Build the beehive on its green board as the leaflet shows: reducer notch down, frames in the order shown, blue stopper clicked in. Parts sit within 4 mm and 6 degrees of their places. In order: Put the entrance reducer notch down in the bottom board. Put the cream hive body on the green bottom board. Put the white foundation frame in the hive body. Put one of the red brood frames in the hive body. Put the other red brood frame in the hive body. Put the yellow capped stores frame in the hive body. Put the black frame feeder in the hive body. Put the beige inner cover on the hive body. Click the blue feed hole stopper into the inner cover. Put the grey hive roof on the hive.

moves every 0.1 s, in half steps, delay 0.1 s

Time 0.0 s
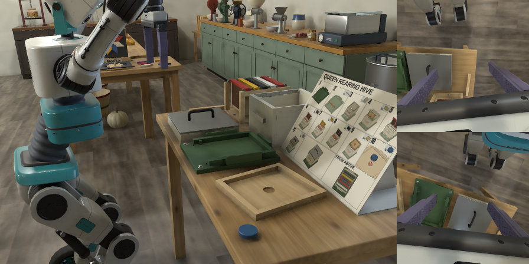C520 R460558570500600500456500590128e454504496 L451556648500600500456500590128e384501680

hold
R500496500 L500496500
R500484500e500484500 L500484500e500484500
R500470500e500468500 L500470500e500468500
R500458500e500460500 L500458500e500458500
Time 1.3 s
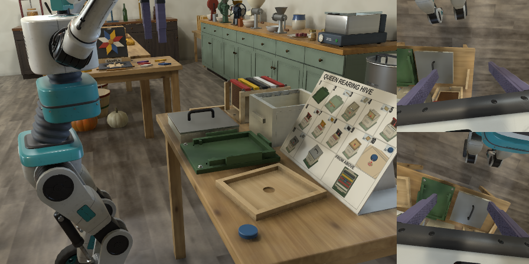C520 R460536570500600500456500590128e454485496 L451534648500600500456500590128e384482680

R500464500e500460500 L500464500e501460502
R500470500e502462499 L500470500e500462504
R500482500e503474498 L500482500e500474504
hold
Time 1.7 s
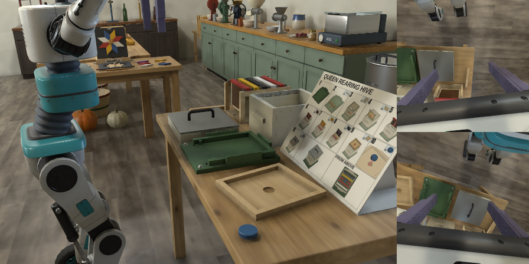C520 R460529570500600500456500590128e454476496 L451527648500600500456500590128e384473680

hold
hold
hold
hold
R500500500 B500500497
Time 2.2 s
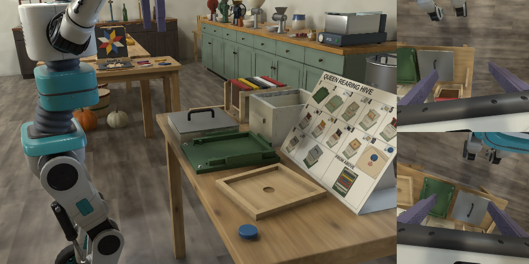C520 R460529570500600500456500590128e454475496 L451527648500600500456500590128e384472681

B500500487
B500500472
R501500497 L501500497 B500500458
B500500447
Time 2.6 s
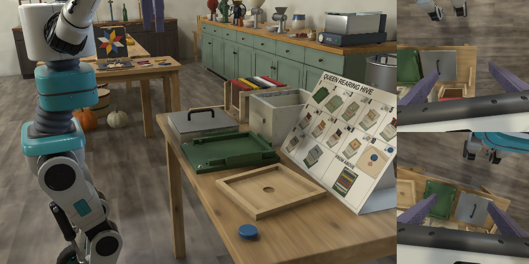C520 R460529564500600500461500592128e451475492 L455527643500600500461500592128e388472680

L501500497 B500500438
R499500498 B500500431
B500500428
B500500429
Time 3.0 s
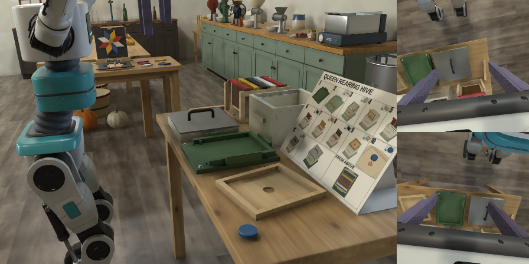C520 R456529546500600500480500598128e434475478 L466527624500600500480500598128e407472674

B500500432
B500500438
B500500447
B500500459
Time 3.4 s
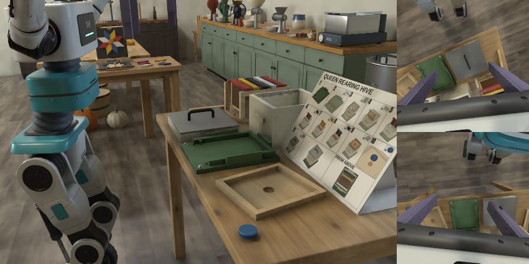C520 R448529529500600500500500600128e412475466 L474527603500600500500500600128e427472663

R501498502 B500500472
B500500487
R502500503 L500500504 B505500497
B516500501
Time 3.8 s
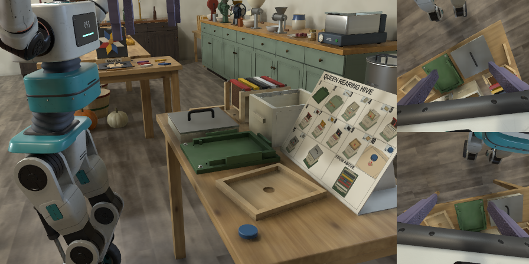C520 R445529523500600500507500600128e402475463 L476527596500600500507500600128e435472657

B530500500
B543500499
L505502497 B552500499
B558500500
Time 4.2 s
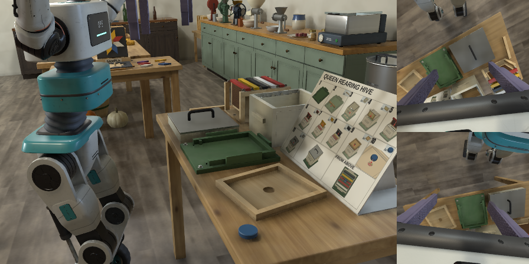C520 R459529523500600500507500600128e414475462 L490527595500600500507500600128e446472657

R500500500 B560500500
B558500499
B553500499
B544500499
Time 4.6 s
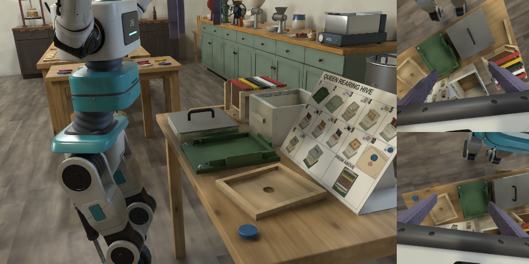C520 R486529520500600500508500600128e440475460 L517527593500600500507500600128e472472655

B532500500
B518500500
hold
hold
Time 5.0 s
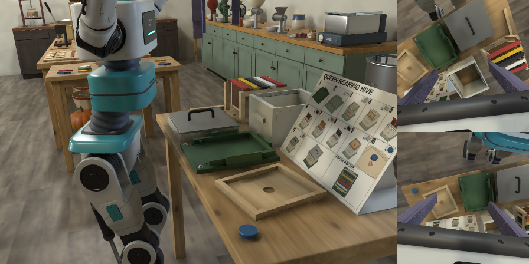C520 R498529519500600500508500600128e455475459 L529527592500600500507500600128e488472654

hold
hold
hold
hold
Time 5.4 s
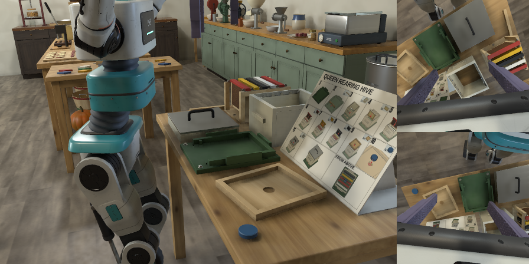C520 R497529520500600500508500600128e454475459 L528527592500600500507500600128e487472654

hold
R505524485500508500460 L492522518501498502460
R513552470500518500460 L485546538500496504460
R518572460500524500460 L480562553499494505460
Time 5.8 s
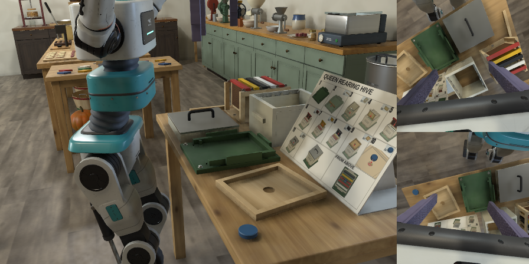C520 R498532517500600500512500599128e455476458 L527530595499600500506500600128e487472655

R520582454500528500460e493536467 L476570562500494504500e487528565
R520586450500528500460e491536468 L473574566501494506460e484530564
R520586450500528500460e496544468 L473574566499494507460e485534562
R522586450500530500460e503558464 L475574565499492507460e482540561
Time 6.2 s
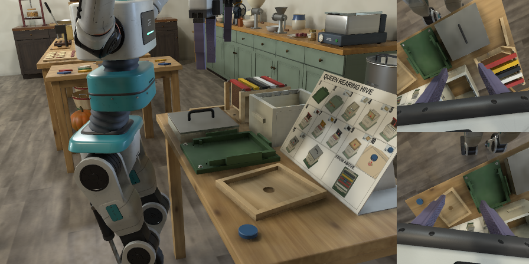C520 R502551507500600500532500595088e454484451 L522546608495600500502500600067e485479670

R522586450499530498460 L475574565501492506473e482542557
R521586449499528498472e499558470 L475574565501494506500e478544554
R520584450499528498500e500564472 L473574566501494506500e477546552
R521586449499530498500e500566475 L472574564499494507500e474562556
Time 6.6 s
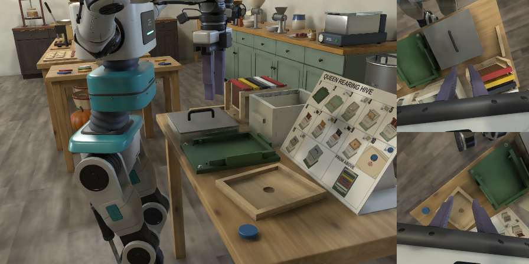C520 R507570496500600500552500585048e454497444 L516562623491600499496500600029e480488683

R522586450499530498500e496554481 L475574565499494507500e475572553
R522584450500528500500e497550486 L475576565501492506500e471578551
R522584450500528500500e498548488 L475574565501492506500
R521586449499530498500e498538492 L475574565501494506500e458566543
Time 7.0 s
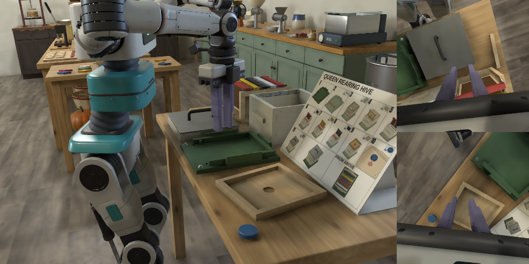C520 R512589485499600501570500571030e453509439 L510579637486599498491501600029e474504695

R520586450499530498500e501534495 L475574565501494506500e455564535
R521586451499528498500e502536496 L473574566499494507500e454558528
R521582451499528498500 L475574565501492506500e454552524
R517566461499522498500 L475574565500492504500
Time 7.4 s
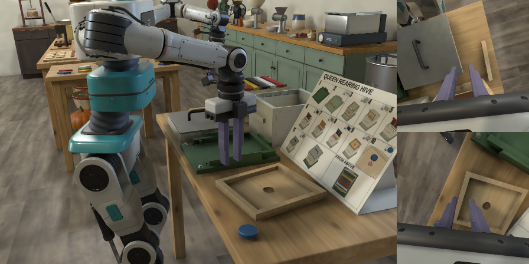C520 R516608474499600500584500554030e454518438 L505596651481598497486501599029e464517703

R512546472499516498500 L474574563500494504500
R505524485 L474574563500494504500
L476570562501494506500
L481556552500494504500
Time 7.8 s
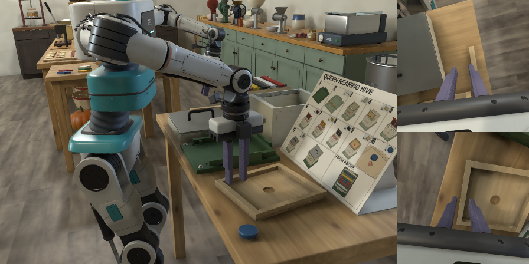C520 R518617469500600500589500545030e455521438 L499612665477597495481500598029e454525707

L486540536499496503500
R502500499500502500500 L492522518
hold
R500500500
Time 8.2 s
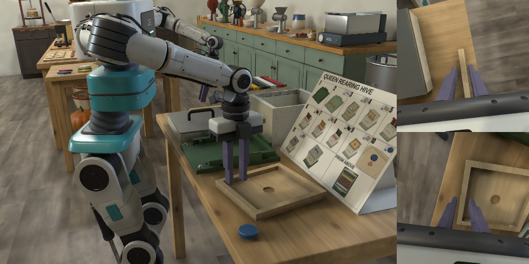C520 R518617468500600500590500545030e455521438 L496620672475597494478500598029e451527707

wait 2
L500500500
L501514502
L503540501
L503552501
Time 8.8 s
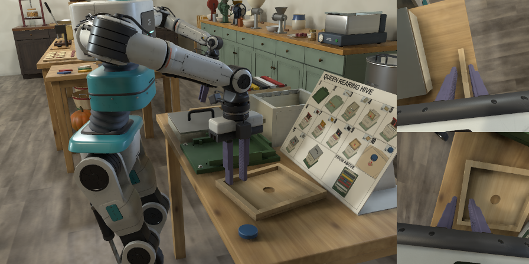C520 R518617468500600500589500545030e455521438 L496621672475597494478500598029e451527707

L503546501e518508495
L500530500
L500512500
hold
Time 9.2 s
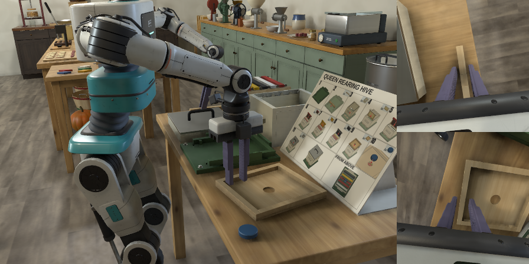C520 R518617468500600500590500545030e455522438 L497630672474597494478500598029e456528706

hold
L500502500500500500471
hold
hold
hold
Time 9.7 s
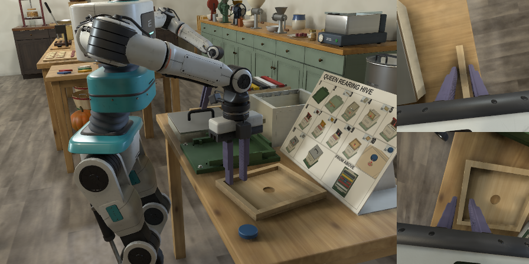C520 R518617469500600500590500545030e455522438 L497631672475597494478500598029e456528706

hold
hold
hold
hold
L500468500500494500500
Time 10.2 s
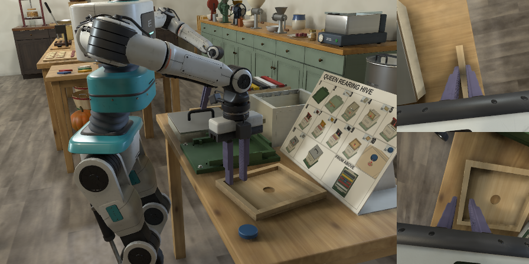C520 R518617469500600500589500545030e455522438 L497631672475597494478500598016e456528706

L502434499500490500500
L506410494500482500500
L510398490501476502500
L517394486499476503500
